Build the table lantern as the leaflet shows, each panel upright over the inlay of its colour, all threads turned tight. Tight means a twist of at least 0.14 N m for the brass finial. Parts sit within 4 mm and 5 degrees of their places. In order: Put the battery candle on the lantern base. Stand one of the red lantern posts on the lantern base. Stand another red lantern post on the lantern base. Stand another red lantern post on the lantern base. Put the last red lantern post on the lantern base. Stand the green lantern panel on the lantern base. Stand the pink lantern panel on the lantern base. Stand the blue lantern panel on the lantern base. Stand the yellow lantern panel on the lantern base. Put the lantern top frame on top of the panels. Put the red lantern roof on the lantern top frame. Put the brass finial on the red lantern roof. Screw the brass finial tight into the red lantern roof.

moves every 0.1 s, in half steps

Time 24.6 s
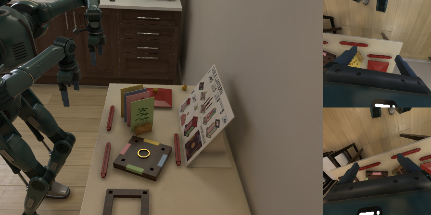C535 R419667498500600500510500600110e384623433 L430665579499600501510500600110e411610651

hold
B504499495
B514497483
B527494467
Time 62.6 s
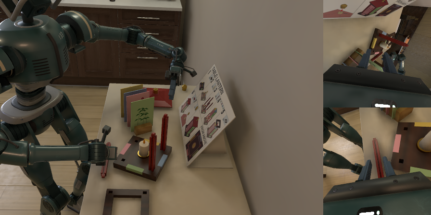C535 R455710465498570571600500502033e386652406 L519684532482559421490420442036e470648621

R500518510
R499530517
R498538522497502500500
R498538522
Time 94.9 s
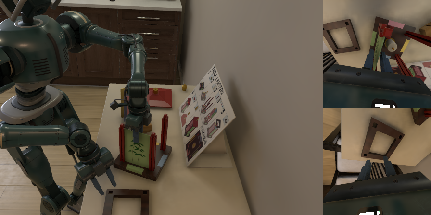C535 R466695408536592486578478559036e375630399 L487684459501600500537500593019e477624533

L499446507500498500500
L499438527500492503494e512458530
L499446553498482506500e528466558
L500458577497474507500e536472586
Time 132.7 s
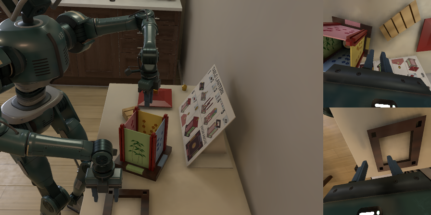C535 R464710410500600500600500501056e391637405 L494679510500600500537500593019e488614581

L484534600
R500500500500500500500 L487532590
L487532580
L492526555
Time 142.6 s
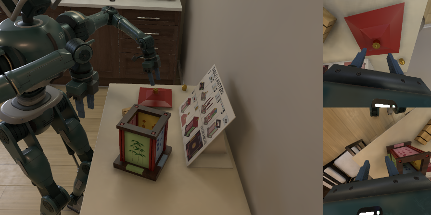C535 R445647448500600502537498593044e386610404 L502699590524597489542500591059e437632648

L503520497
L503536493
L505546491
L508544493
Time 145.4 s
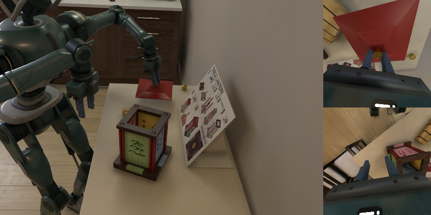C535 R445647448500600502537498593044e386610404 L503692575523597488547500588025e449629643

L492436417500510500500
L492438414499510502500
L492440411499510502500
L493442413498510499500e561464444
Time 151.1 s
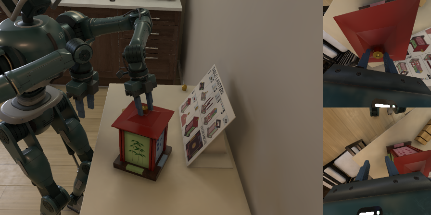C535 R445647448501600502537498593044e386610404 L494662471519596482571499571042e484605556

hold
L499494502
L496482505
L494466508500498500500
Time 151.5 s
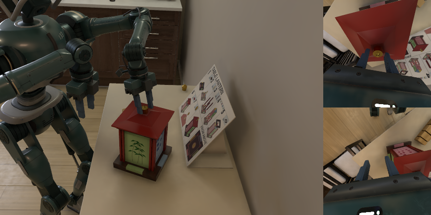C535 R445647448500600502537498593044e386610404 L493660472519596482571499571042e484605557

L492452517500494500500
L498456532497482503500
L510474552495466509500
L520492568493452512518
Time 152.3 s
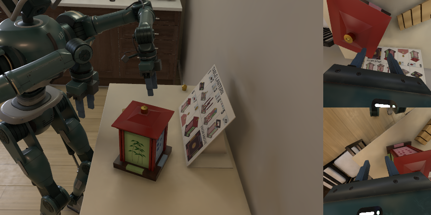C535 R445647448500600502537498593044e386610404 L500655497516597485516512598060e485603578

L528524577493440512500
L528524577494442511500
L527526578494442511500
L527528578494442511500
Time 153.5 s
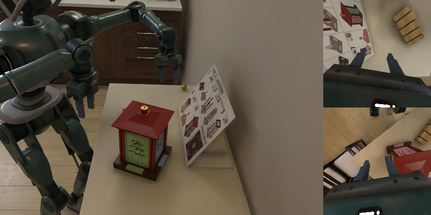C535 R445647448500600502537498593044e386610404 L518674547510599492407512534060e476615616

L528530577497440507500
L527532578497440507500
L527532578498442506500
L527532578499442507500e481508523
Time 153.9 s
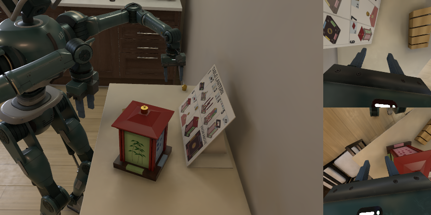C535 R445647448501600502537498593044e386610404 L523680562508599493400507495060e471620624

L527532578499440507500
L528532577499440507500
L528534577501442506500
L528536577499440504500
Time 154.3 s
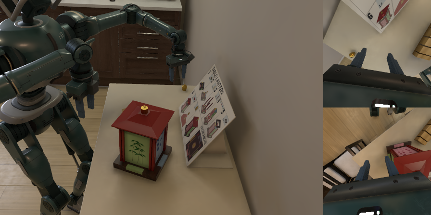C535 R445647448501600502537498593044e386610404 L529687579505600496413502452060e468622627

L527536578499440504500
L527538578501440506500
L528542577502440504500
L528544577502442504500
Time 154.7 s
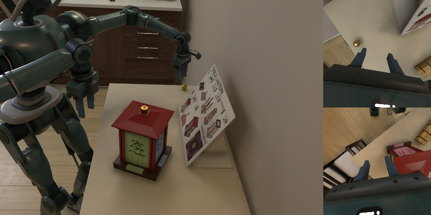C535 R445647448501600502537498593044e386610404 L536697598502600498447499415060e468624628

L527546578502442504500
L523544570502446501500
L521542560502454501500e515508484
L516532547502464501500e518504484
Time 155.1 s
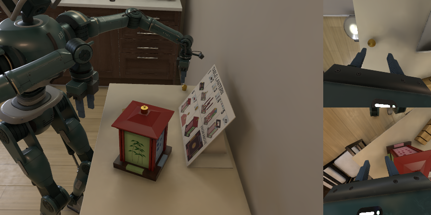C535 R445647448501600502537498593044e386610404 L541706612501600499483500401060e470627625

L513522528502476501500
L507512516502488501500
L502504507501496498500
hold
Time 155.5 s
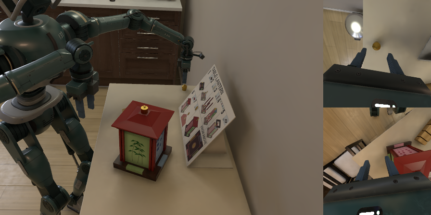C535 R445647448500600502537498593044e386610404 L542708615501600500492500400060e472627623

L500500500500500500500
hold
hold
hold
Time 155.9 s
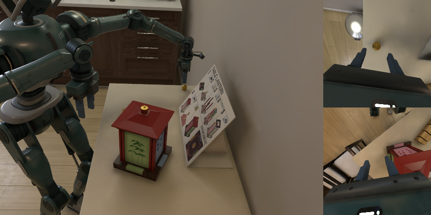C535 R445647448500600502537498593044e386610404 L542708615500600500492500400060e472627623

L500510500
L502522501
L503538503
L506548502500502500500
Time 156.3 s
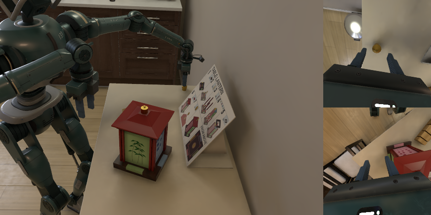C535 R445647448501600502537498593044e386610404 L543714616500600500491500400060e473629621

L503550503
L502544501
L500532500
L501520498
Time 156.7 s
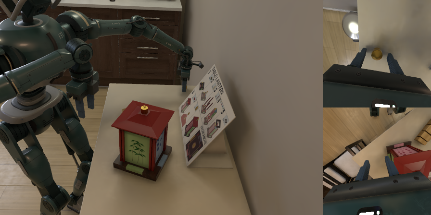C535 R445647448500600502537498593044e386610404 L543722616500600500491500400060e476634618

L500508500
hold
hold
L500500500500500500460
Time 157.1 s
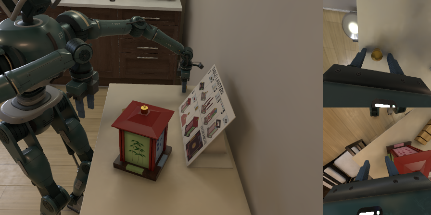C535 R445647448500600502537498593044e386610404 L543723616500600500491500400060e476634617

L500500500500500500460
L500500500500500500460
L500500500500500500460
L500500500500500500460
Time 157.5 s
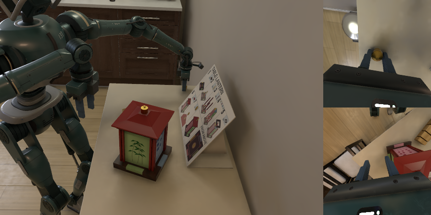C535 R445647448500600502537498593044e386610404 L543723616500600500491500400029e476634617

hold
hold
hold
L500488500
L498472499
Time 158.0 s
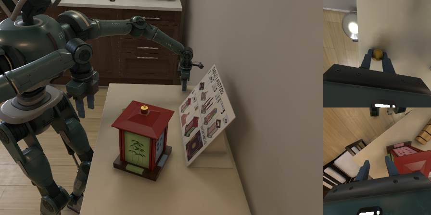C535 R445647448500600502537498593044e386610404 L543722616500600500491500400028e476634618

L496454489500498500500
L492442475500494500500
L483438448500490500500
L473442425499488502500
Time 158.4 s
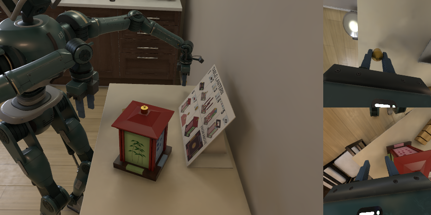C535 R445647448500600502537498593044e386610404 L541711610501600500495500400028e472628623

L469446414499486502500
L469446411499484502500e495474503
L470448409500484500500
L469450408500484500500
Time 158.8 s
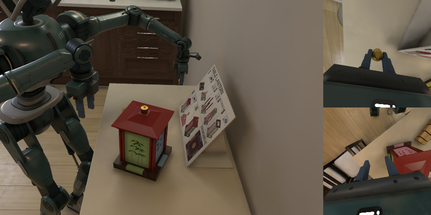C535 R445647448500600502537498593044e386610404 L535701593500600500504500400028e471623625

L467452407499484502500
L469452408499484502500
L469454408499484502500
L468452405500484500500
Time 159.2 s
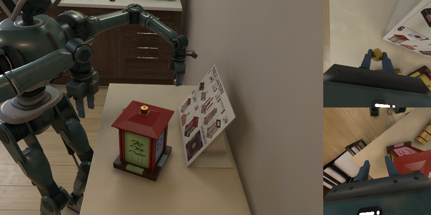C535 R445647448500600502537498593044e386610404 L527689571500600500518500402028e473620621

L467454407500484500500e523472462
L468454405499484502500
L467456407499484502500
L467456407500482500500
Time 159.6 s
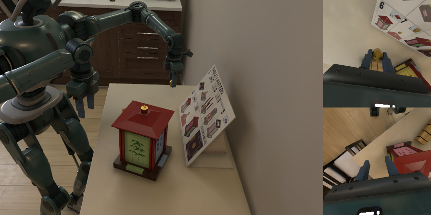C535 R445647448500600502537498593044e386610404 L520679551500600501529501404028e478614612

L467456404500482500500
L467456404499484502500
L468456405497484500500e517466434
L470456407498484499500
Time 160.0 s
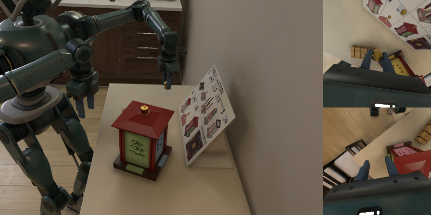C535 R445647448500600502537498593044e386610404 L513670530500600500541500409028e483608598

L467456407500484500500
L467458404500484500500
L468458405500484500500
L468458405497484500500
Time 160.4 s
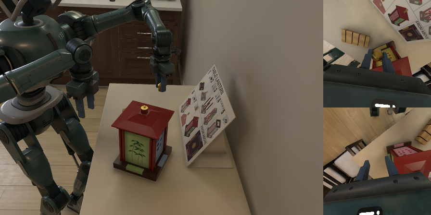C535 R445647448500600502537498593044e386610404 L506660510501600501552500415028e485601581

L467458407497484500500
L467460407500484500500
L468466405500484500500
L467476407498484499500e478482413
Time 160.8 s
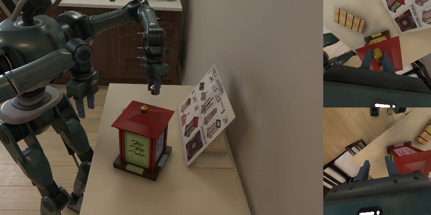C535 R445647448500600502537498593044e386610404 L499652489500600501562500422028e482597562

L468490418498486499500
L474500430500488500500
L482506452
L490506471500496500500
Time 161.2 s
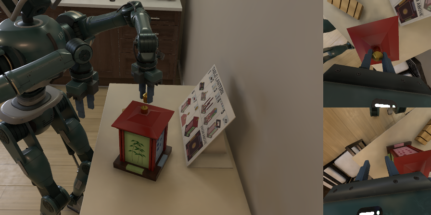C535 R445647448500600502537498593044e386610404 L493651474500600501569500427028e478597547

hold
hold
L500500500
L500500500
hold
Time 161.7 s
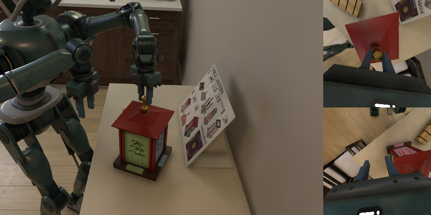C535 R445647448500600502537498593044e386610404 L493652472501600501570500428028e477597546

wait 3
L500502500
L497504500
L497508500
L497508500503500500500
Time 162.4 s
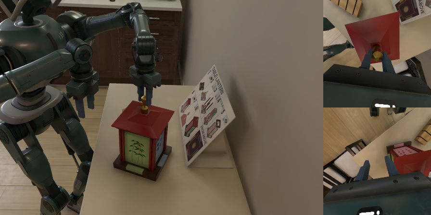C535 R445647448500600502537498593044e386610404 L492652472501600501570500428028e478597546

L497508500
L497508500
L497510500
L499510502
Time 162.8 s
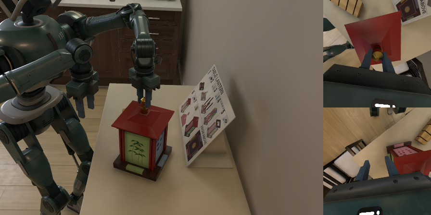C535 R445647448500600502537498593044e386610404 L492655473501600502570501428028e478598545

L500510500
L500508500
hold
L500500500
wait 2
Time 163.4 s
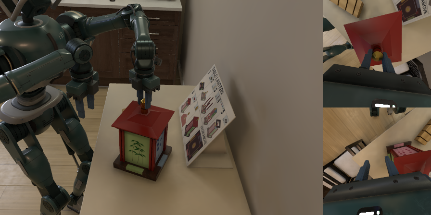C535 R445647448500600502537498593044e386610404 L492656473501600502570501428028e478598545

hold
hold
hold
L500498500502500501500
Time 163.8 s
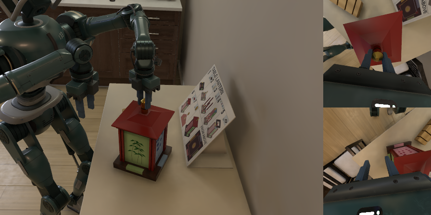C535 R445647448500600502537498593044e386610404 L492656473501600502570500428028e478598546

hold
hold
hold
hold
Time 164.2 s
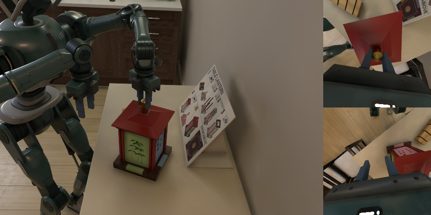C535 R445647448500600502537498593044e386610404 L492656473501600502570501428028e478598545

L499500502502528501500
L499500502502558501500
L499500502502584501500
L499500502503602503500
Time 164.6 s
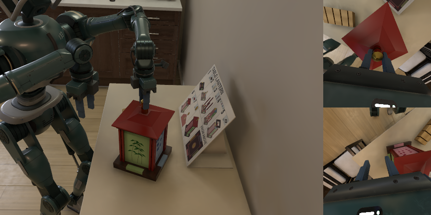C535 R445647448500600502537498593044e386610404 L492656473501600502529501404028e479600546

L499500502503610503500
L499500502503610503500
L499502502503612503500
L500502500503612503500
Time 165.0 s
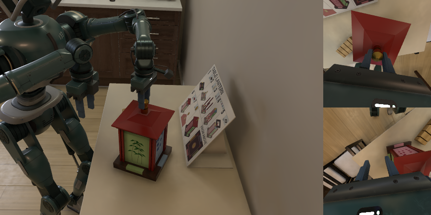C535 R445647448500600502537498593044e386610404 L492656473500600502449502414028e480603546

L502502501503612503500
L500502500503612503500
L500500500502612501500
L500500500502612501500
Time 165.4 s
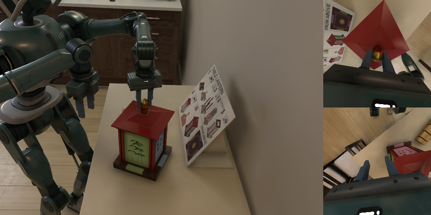C535 R445647448500600502537498593044e386610404 L492656473500600503402500480028e481606545

L500500500502612501500
L500500500502610501500
L500500500500612503500e500502503
L500500500500612503500
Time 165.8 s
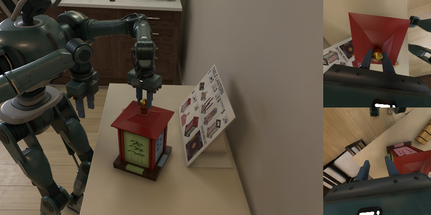C535 R445647448500600502537498593044e386610404 L492656473501600503419499559028e481608545

L500500500500612503500
L500500500502612504500
L500500500502612504500
L498500499502612504500
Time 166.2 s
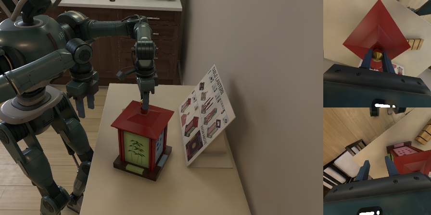C535 R445647448500600502537498593044e386610404 L492656473501600502489498599028e482609546

L498500499502612504500
L500500500503612503500
L500500500503612503500
L498500499503608503500
